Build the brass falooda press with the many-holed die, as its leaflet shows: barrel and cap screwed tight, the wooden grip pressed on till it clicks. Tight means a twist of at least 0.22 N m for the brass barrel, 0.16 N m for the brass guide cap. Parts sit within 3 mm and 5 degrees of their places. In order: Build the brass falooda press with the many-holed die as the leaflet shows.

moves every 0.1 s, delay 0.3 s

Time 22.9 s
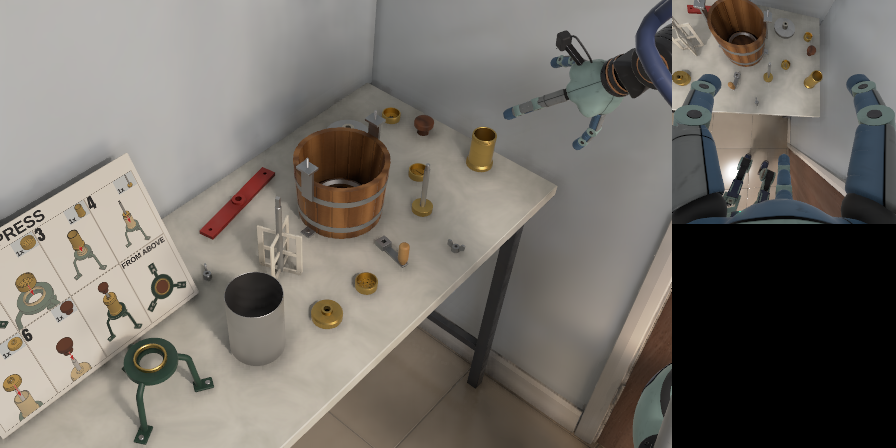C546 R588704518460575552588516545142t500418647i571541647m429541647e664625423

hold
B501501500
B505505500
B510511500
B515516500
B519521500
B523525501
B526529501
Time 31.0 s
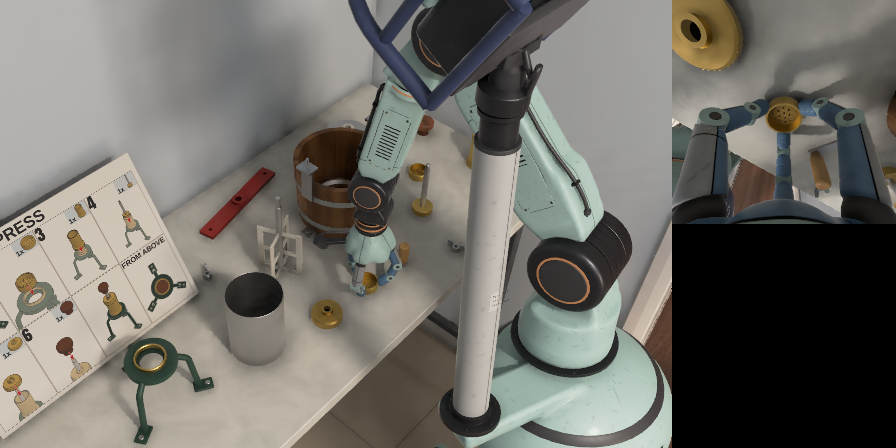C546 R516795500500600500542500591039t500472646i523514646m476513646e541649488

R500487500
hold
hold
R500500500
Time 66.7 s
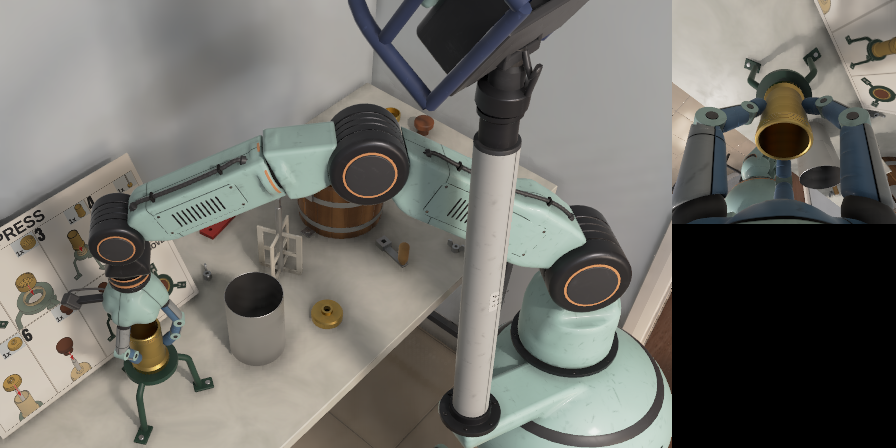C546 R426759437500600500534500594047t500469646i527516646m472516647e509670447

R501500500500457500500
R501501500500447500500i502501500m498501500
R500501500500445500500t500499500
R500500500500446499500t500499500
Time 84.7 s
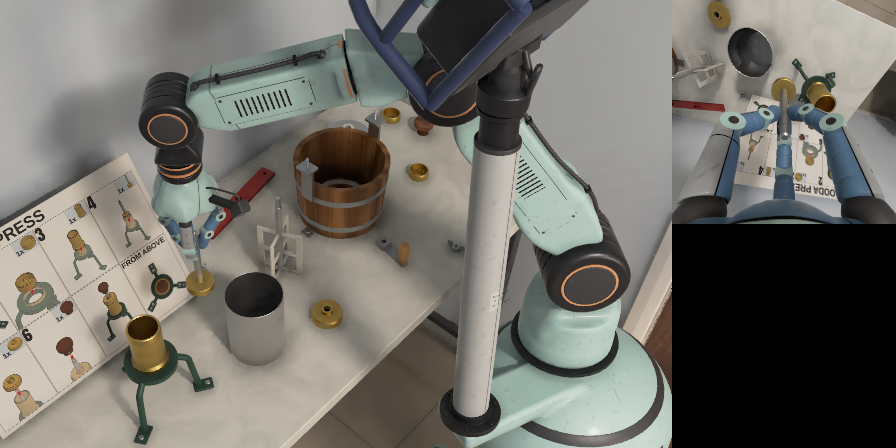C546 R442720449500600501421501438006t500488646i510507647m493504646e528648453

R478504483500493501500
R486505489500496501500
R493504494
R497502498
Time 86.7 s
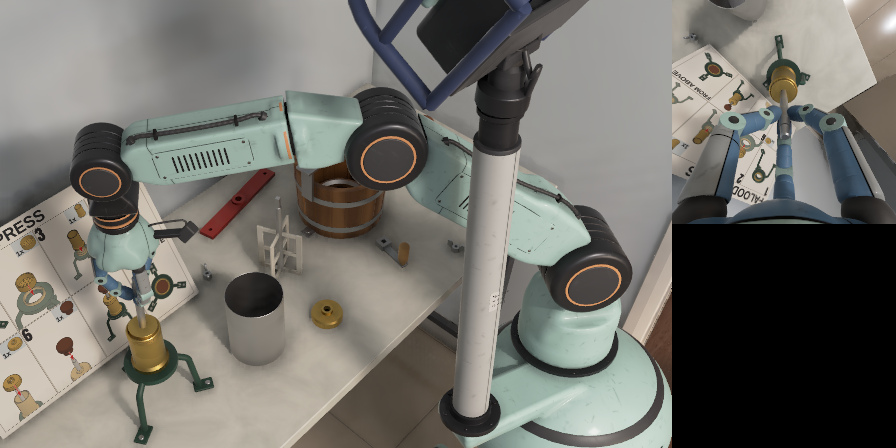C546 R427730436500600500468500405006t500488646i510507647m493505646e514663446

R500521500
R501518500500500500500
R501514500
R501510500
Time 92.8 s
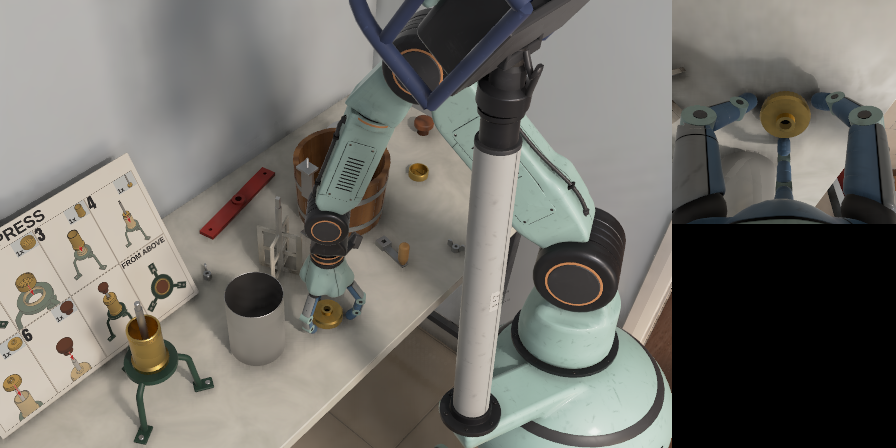C546 R497796481500600500543500410070t500457647i537522646m463521647e529653477

R500501501t500512500i490494500m510494500
R500501501500501500500t500512500
Rt500505500i491495500m510495500
Ri499500500m501500500
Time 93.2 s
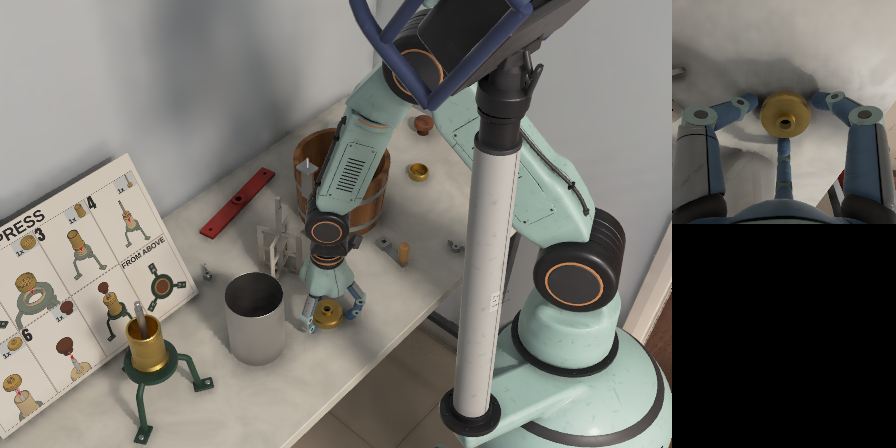C546 R497796481500600500543500410063t500462647i535520647m465520647e529653477

R500501500501501500500t500507498i492495498m508495498
Rt500513496i484491495m515491495
R501500500500501500500t500517494i479488492m520488492
R501500501500501500500i479488492
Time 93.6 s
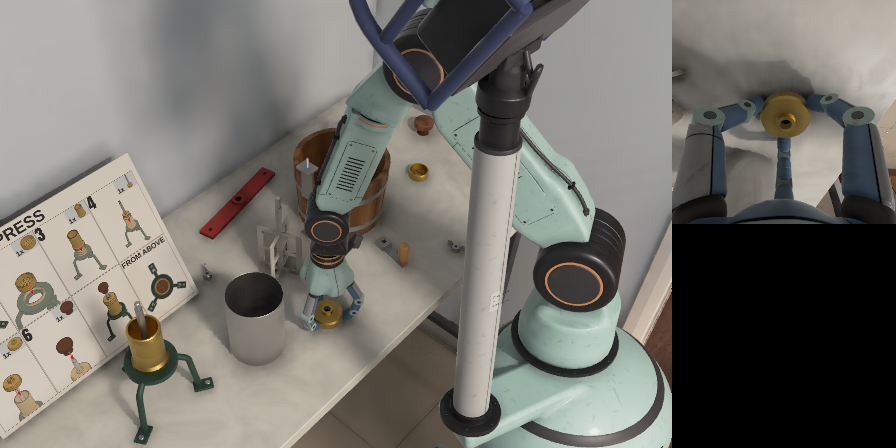C546 R497796481500600500541500409055t500466647i532519647m469518647e529653477

R500499501500501500500
R500494500
R500489500
R500483500
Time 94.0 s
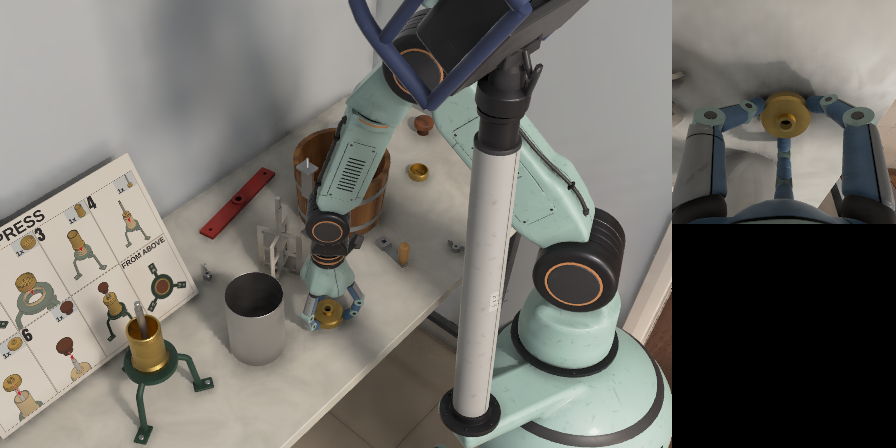C546 R497796482500600500540500408053t500468646i531519646m470517646e529653477

R500480500
R500486499
hold
R500500500i481487493
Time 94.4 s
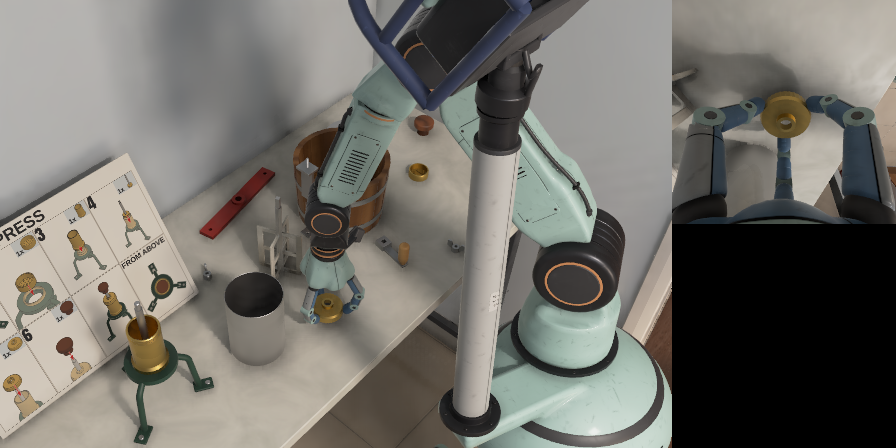C546 R497790482500600500540500408053t500468646i531519646m470517646e534648475

hold
R500499500
R500495500500499500500
R499488499500497500500
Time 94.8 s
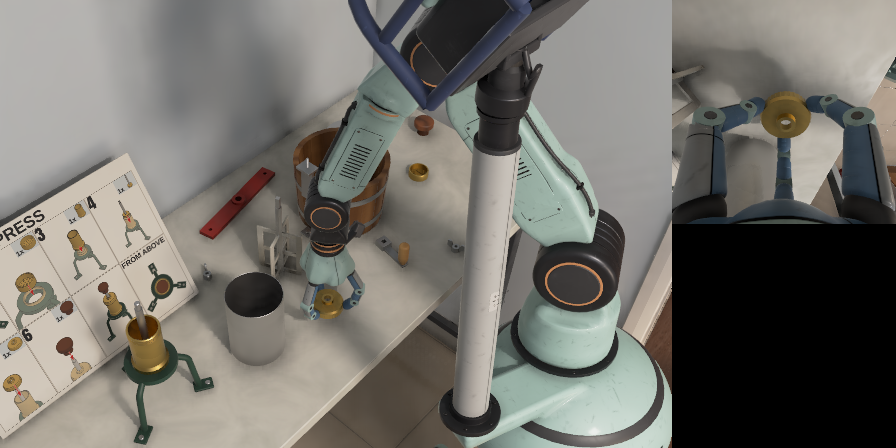C546 R497788482500600500540500408053t500467646i531518646m470517646e534648475

R498472498500493500500
R496457496500489500500
R490448491500486500500
R484446486500484499500
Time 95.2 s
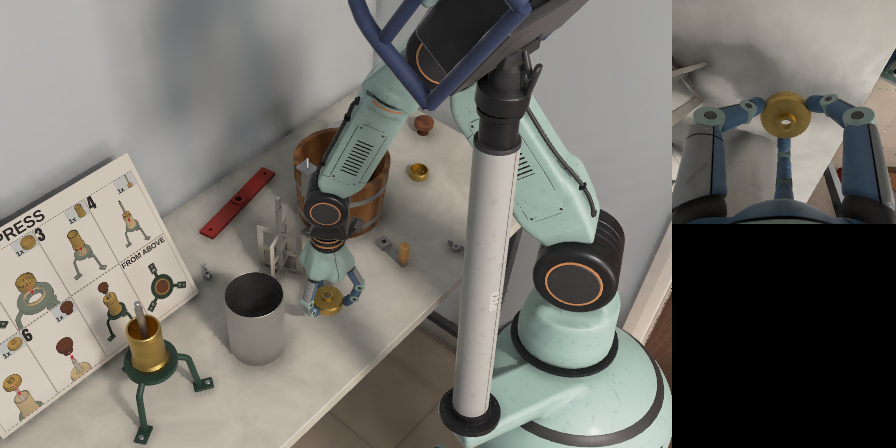C546 R496782481500600500545500411053t500467646i531518646m470517646e539644473

R475448482500484499500
R467453478500484500500
R462459475499484500500
R459464474499484500500
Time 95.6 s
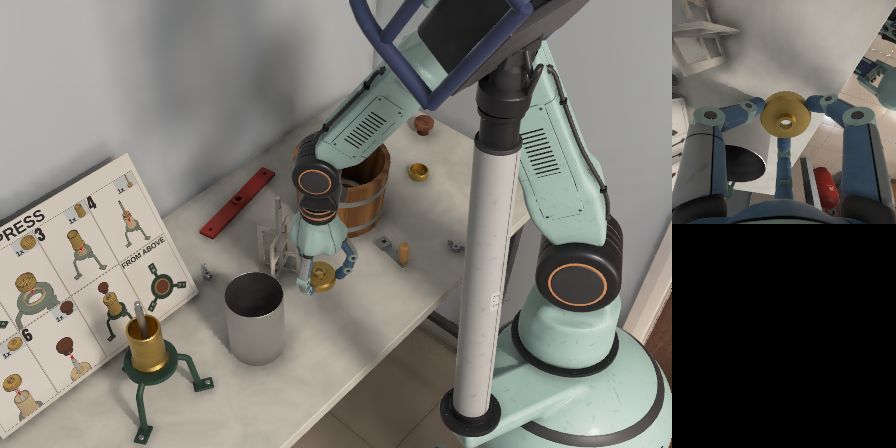C546 R490760475500600500563500423053t500467646i531518646m470517646e550635466

R455467473500484500500
R454469473500484500500
R453472473499485500500
R452474473499485500500i481486493
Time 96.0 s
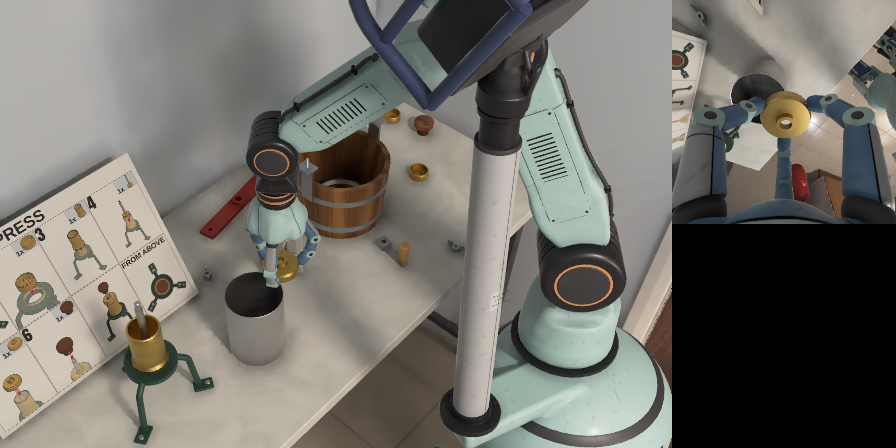C546 R472743464500600501580500441053t500467646i531518646m470517646e547636461

R452477473500484500500
R450479472500484501500
R452484473500485501500
R455488475499485500500
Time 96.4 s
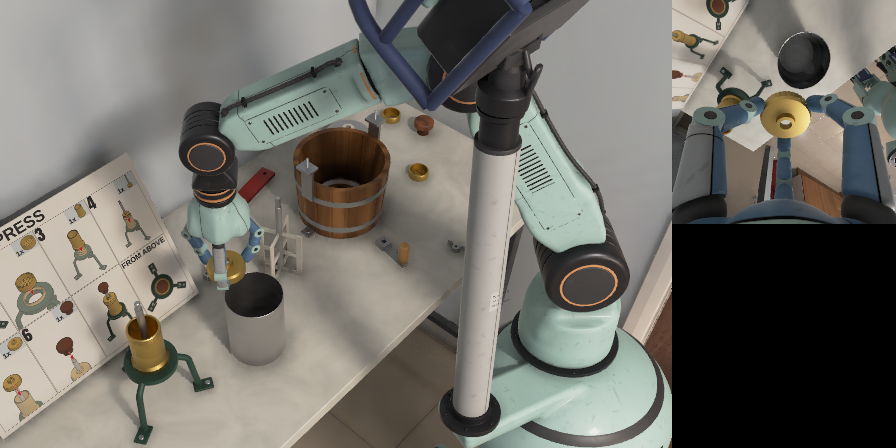C546 R452731451501600500592500461053t500467646i532518647m471517646e534643456

R461494479499487501500
R467500483500490501500
R478506488500494501500i480487492
R487510493
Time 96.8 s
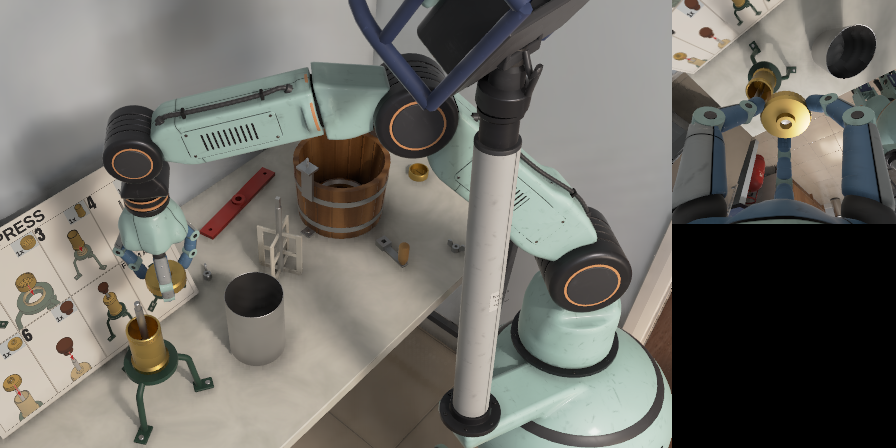C546 R433726440501600500598499482053t500467646i532518647m471517646e519656449

R495507497
R498503499
hold
hold
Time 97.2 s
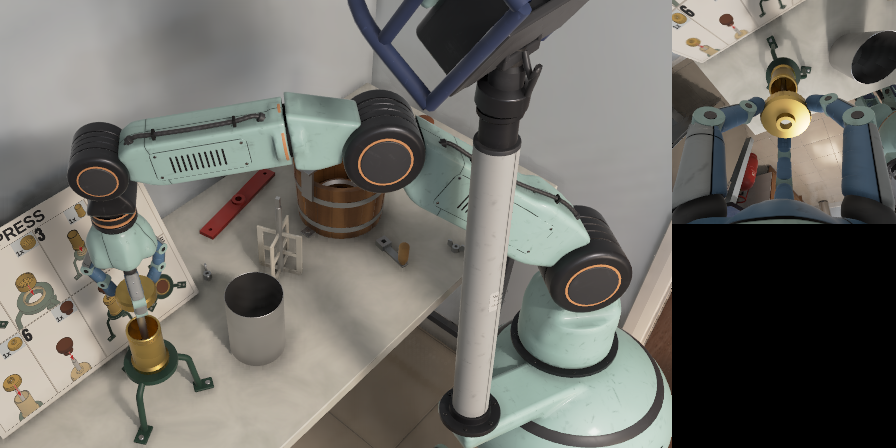C546 R426729436500600500599500488053t500467646i532518647m471517646e513664446

hold
R500501500500499500500
R499503500
R499508500
R500512501500501500500
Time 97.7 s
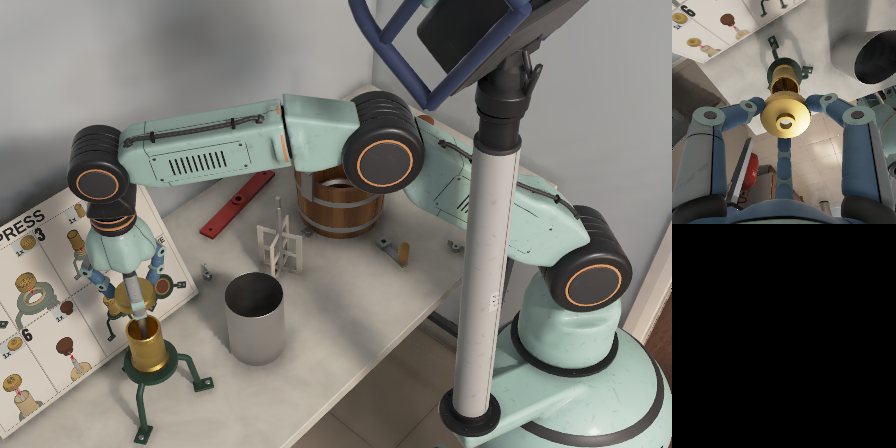C546 R426729436500600500599500488053t500467646i532518647m471517646e512664446

R500513501500505500500
R500512500500510500500
R500511500500516500500
R500509500500521500500
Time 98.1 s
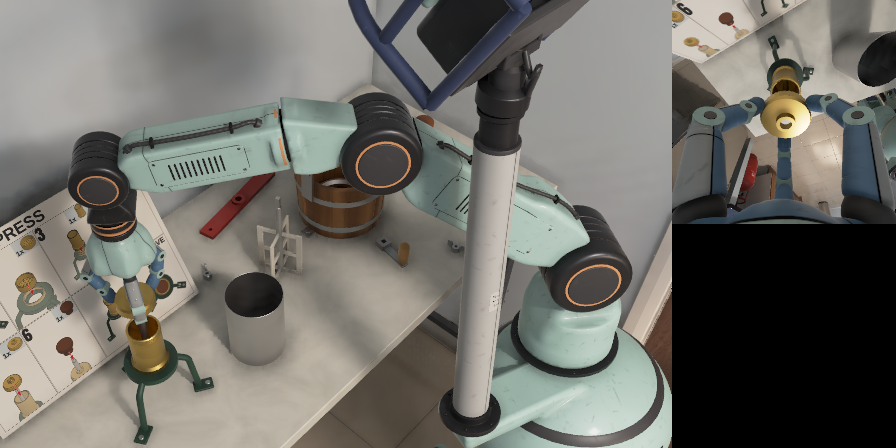C546 R426734436500600500599500487053t500467646i532518647m471517646e512665446

R500507500500525501500
R500506500500528501500
R500506501500529500500
R500507501500528500500
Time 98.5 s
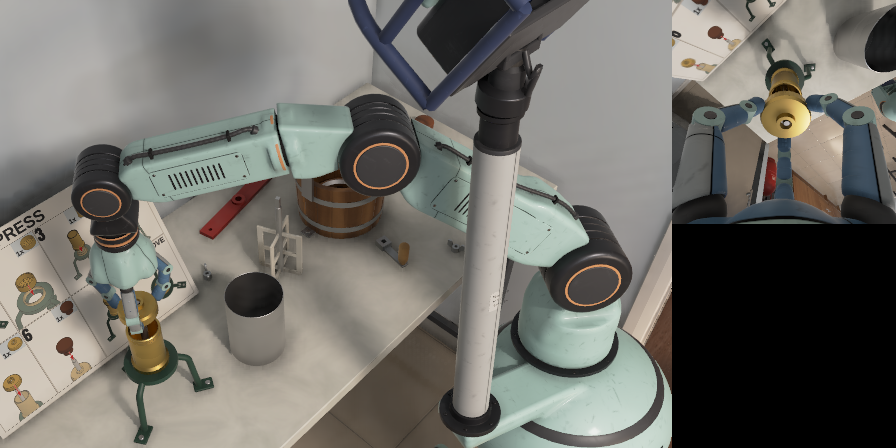C546 R426738436500600500592500461053t500467646i532518647m471517646e512666447

R500507500500525500500i479488492m517488493
R500508500500520500500
R500511500500514500500
R500512500500509500500
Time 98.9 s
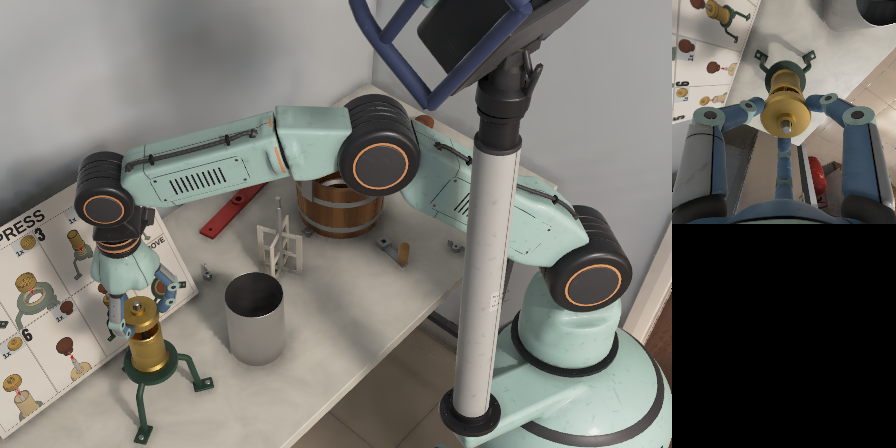C546 R426741437500600500568500427053t500467646i532518647m471517646e511666447

R500511500
R500510500
R500508500
R500505500
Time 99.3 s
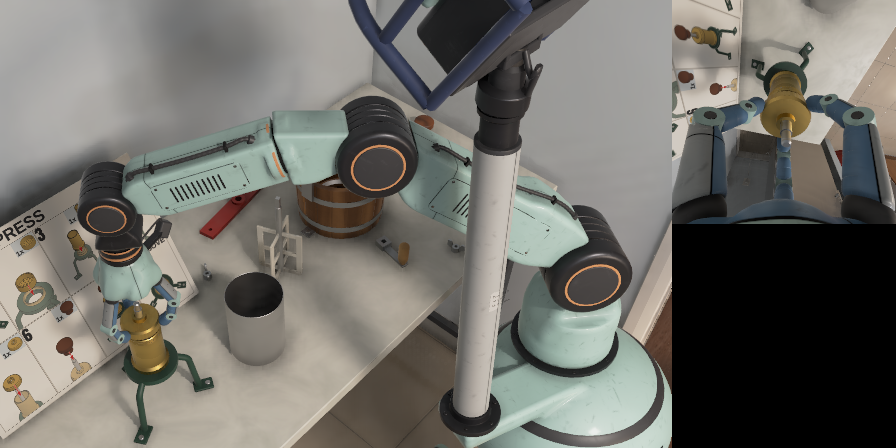C546 R426746437500600500553500415053t500467646i531518646m470517646e511667447

R500503499
hold
hold
R499501499500525500500t500517495i479486492m519489493
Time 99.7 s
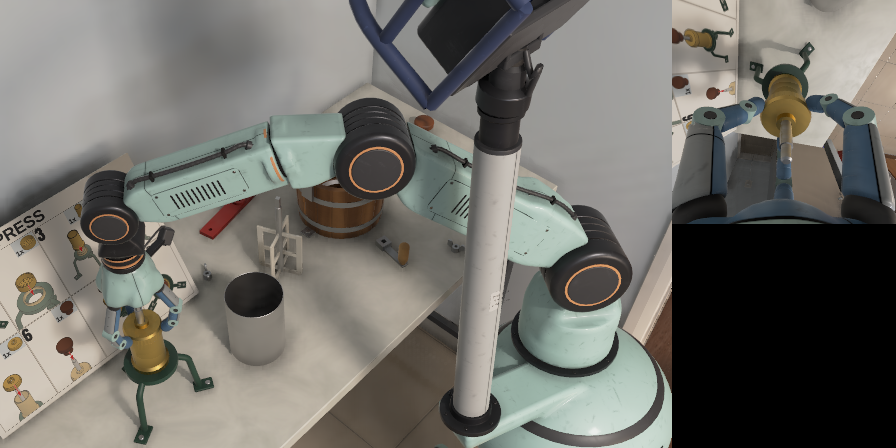C546 R426749437500600500553500415052t500467646i531518646m471516646e510668447

R499501499500549500500
R499501499500559500500
R499501499500560500500
R499501499500559500500t501518494i477489491m517489493
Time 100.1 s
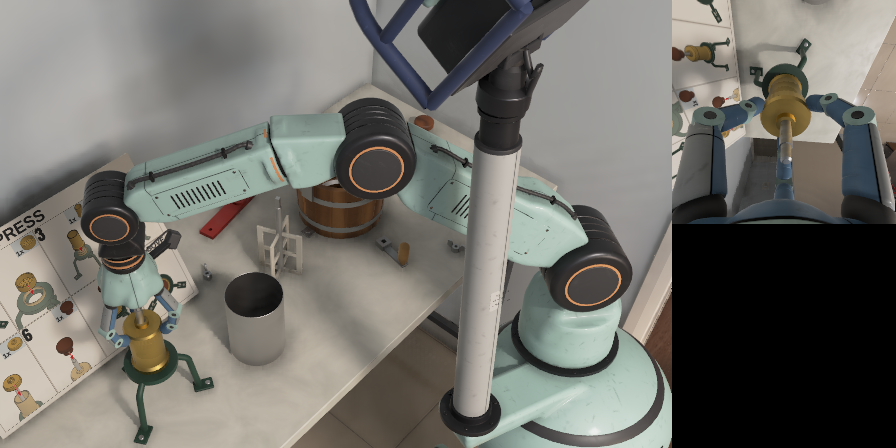C546 R426749437500600500520500402052t500467647i532517646m471517646e510668447

R499501499500560500500
R499501499500560501500
R499501499500561501500
R499501499500559500500
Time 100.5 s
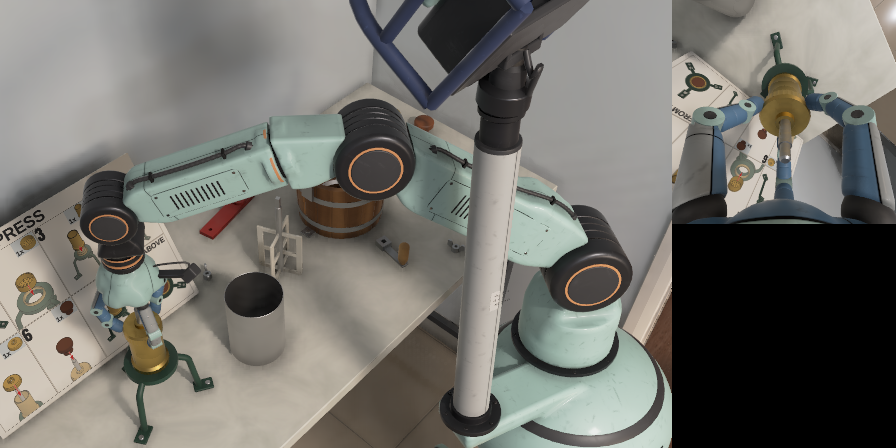C546 R426749437500600500437500422052t500466647i532516646m471516646e510668447

R498501499500559500500
R498501499500561501500t501519494i480489492
R498501499500561501500
R498501499500560501500
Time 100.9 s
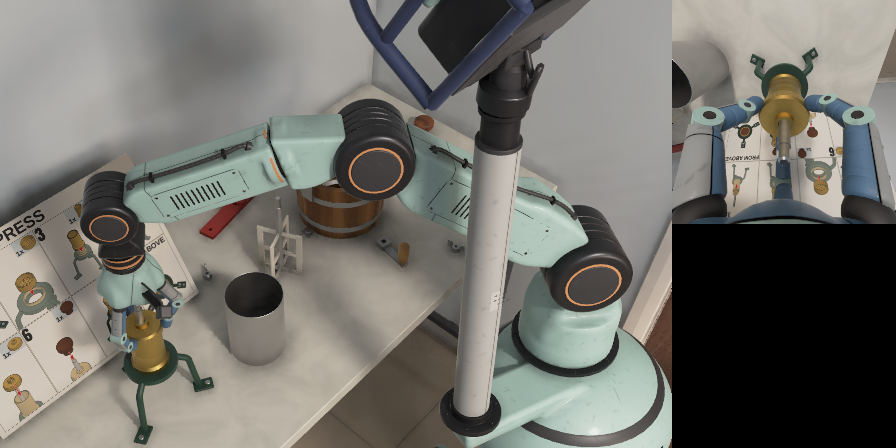C546 R426749437501600500400501500052t500466647i531516646m470515646e510668447

R498501499500559501500
R498500499500559501500
R497500500501559501500i482487493m521491493
R497501500501559501500
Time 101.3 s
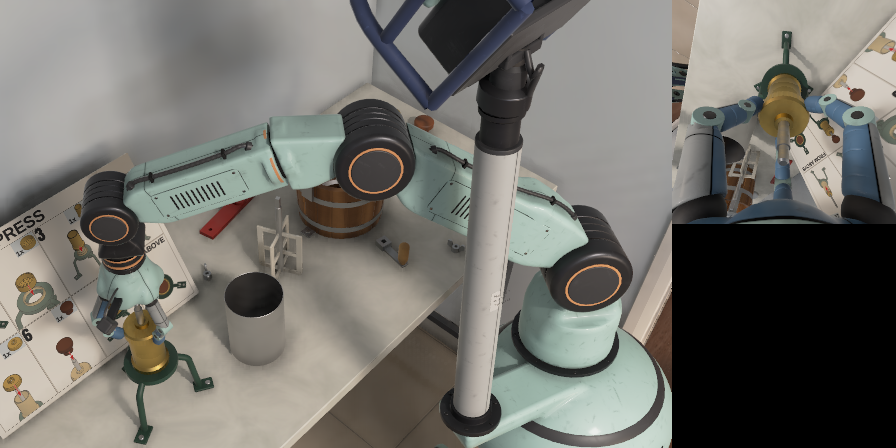C546 R426749437501600500438501579053t500466647i530517646m469515646e510668447

R498500500500560501500
R498500500500559501500
R498501501501560501500
R498501501501560500500i481485492m521490492
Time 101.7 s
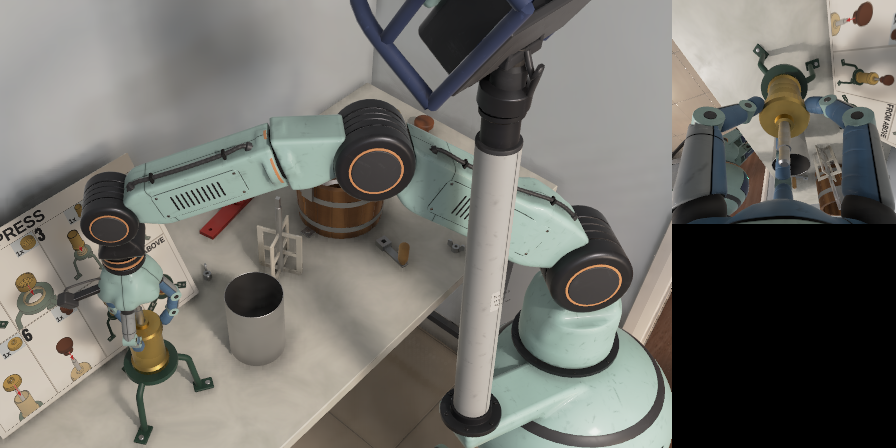C546 R426749436500600499522500598053t500467647i530518646m469516646e510668447

R498500501500556500500
R498500501500534501500
R499500501501513500500
hold
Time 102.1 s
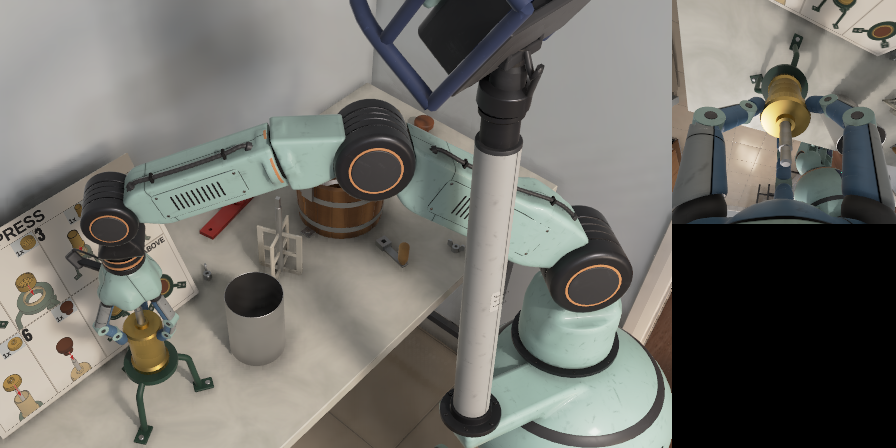C546 R426749436500600499589500546052t500468647i531518646m470517646e510668447

R499501501500500500500
hold
hold
R500501501t500513496i485488495m516491495
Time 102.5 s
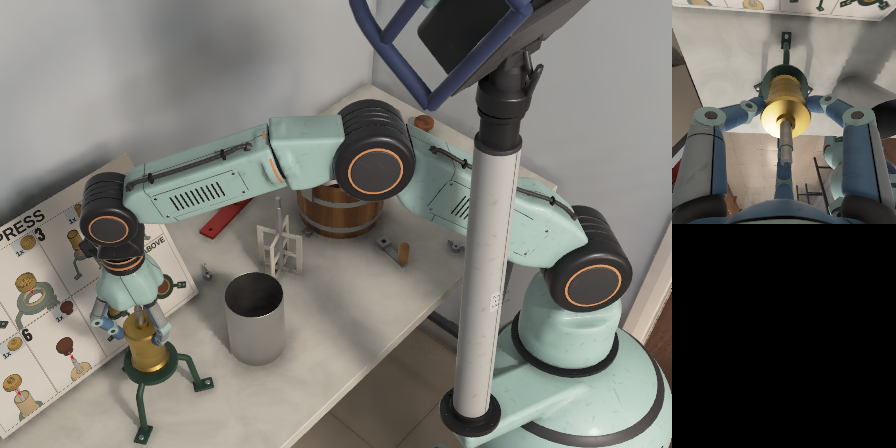C546 R426749436500600500593500536052t500468647i531518646m470517646e510668447

R501501501t500504499i495496499m505497499
R501501501500499500500t500499500i501501500m499501500
R502501501500494500500t500497500i502502500m497502500
R502501501500474500500t500496500i504503500m496503500
R501501501500453500500t500494500i505503500m495503500
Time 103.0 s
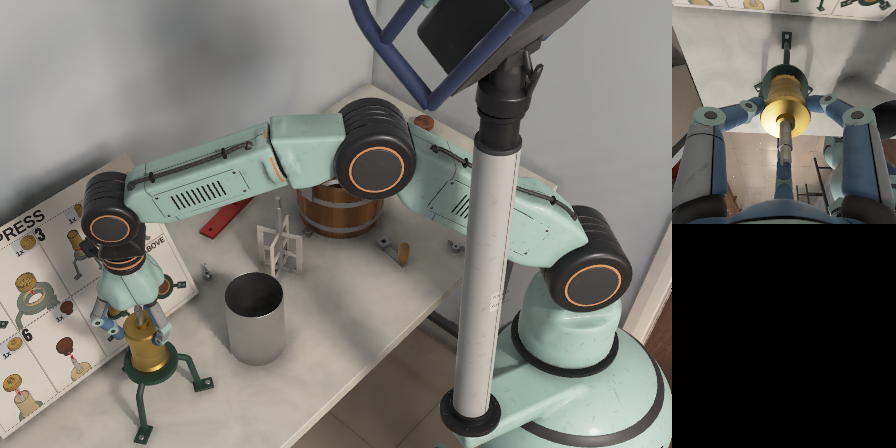C546 R426749436500600499593500536054t500466647i532518647m470517646e510667447

R500500500500443500500t500494499i502501500m497502500
R500500500500441500500t500496499m499501500
R500500500500440500500t500499500
R500500500500440500500t500501500
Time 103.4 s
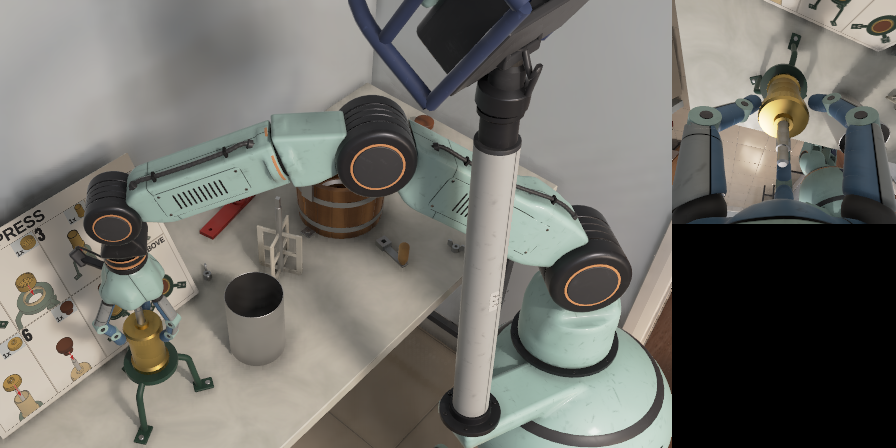C546 R427749437500600499566501575064t500461647i536521647m465520647e511667447

R500500500500441500500
R500500500500441499500t500501500
R500500500500440499500
R500500500500440500500
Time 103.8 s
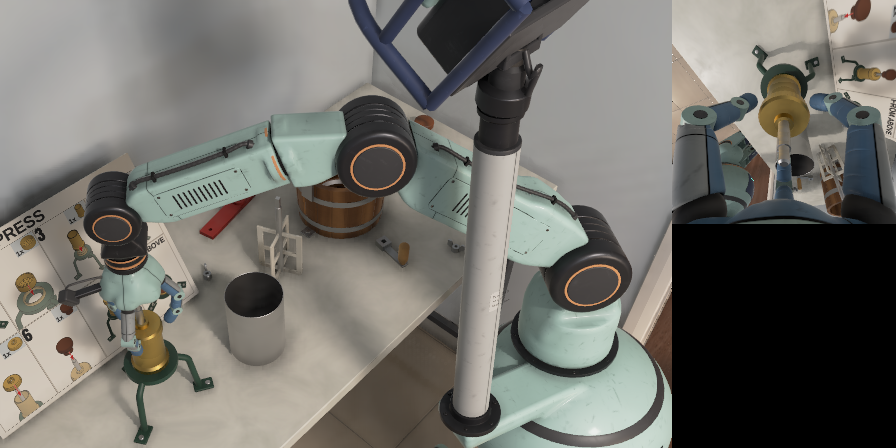C546 R427749437500600500483500599066t500458646i535521647m465520646e511667447

R500500500500441500500
R500500500500442500500
R500500500500441500500
R500500500500440500500
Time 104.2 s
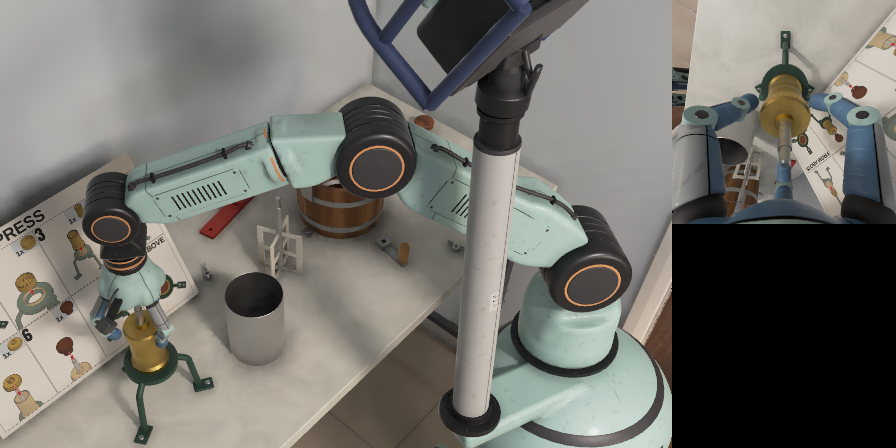C546 R427749437500600500412500548066t500459646i535521647m465520646e511667447

R500500500500440499500
R500500500500442499500
R500500500500441500500
R500500500500442500500
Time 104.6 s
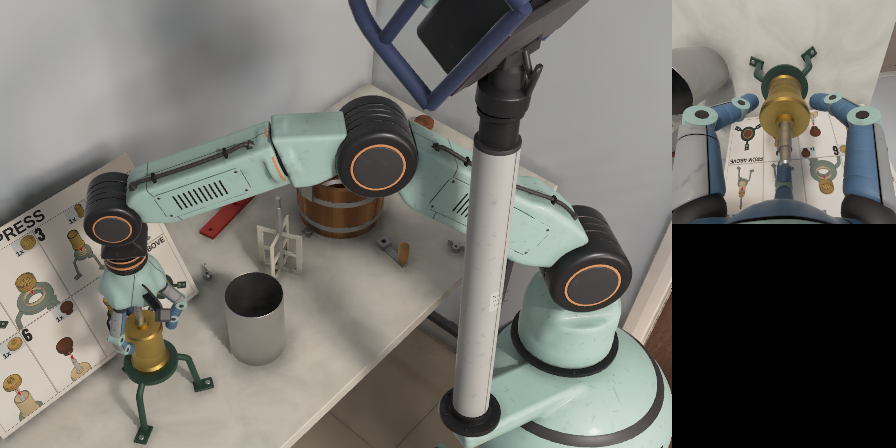C546 R427749437500600500407500463066t500459646i535521647m465520646e511667447

R500500500500441500500
R500500500500441500500
R500500500500441500500
R500500500500440499500
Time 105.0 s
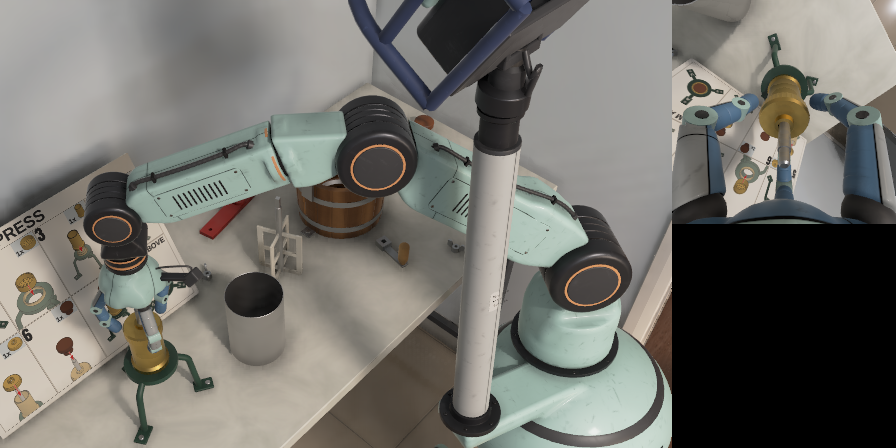C546 R427749437500600500471500404066t500459646i535521647m465520646e511667447

R500500500500441499500
R500500500500441500500
R500500500500441500500
R500500500500445500500
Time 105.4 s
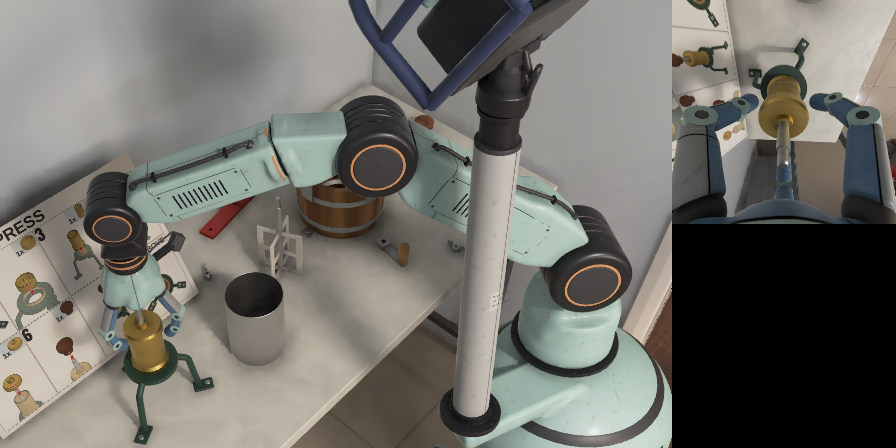C546 R427749437500600500556500417066t500459646i535521647m465520646e510667447

R500500500500465500500
R500500500500488500500
hold
hold
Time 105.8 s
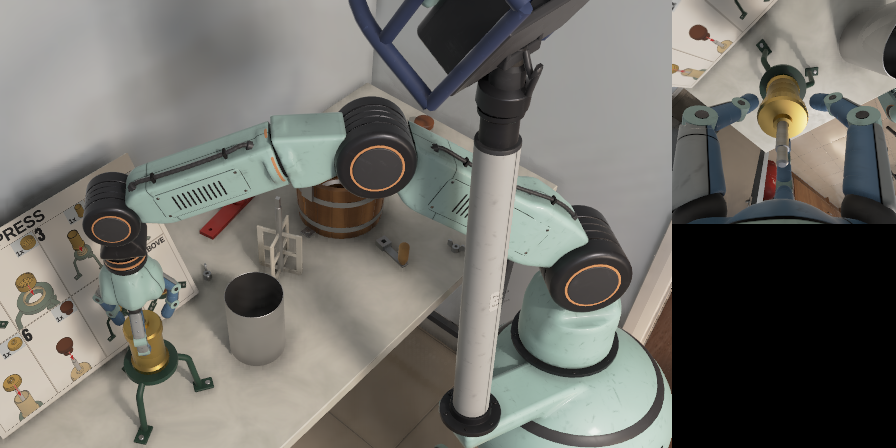C546 R427749437500600500599500485066t500459646i535521647m465520646e511667447

Rt500505500i496497500m504497500
R500500500500501500500
Rt500505500i496497500m504497500
R500500500500501500500t500499500i496498500m504498500
Rt500499500i496498500m504498500
